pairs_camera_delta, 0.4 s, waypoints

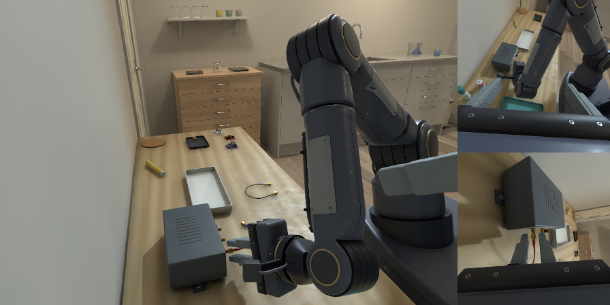R 13 185 547, -60 18 78, -15 -98 11, 17. L 179 5 228, -25 21 94, 92 -25 30, 110. Camera 431, -3 -92 -39

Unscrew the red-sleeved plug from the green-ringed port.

R: position x=-1 y=-1 z=+1 rotation rx=-21.4 ry=+2.7 rz=-4.7 | L: position x=+0 y=+0 z=+0
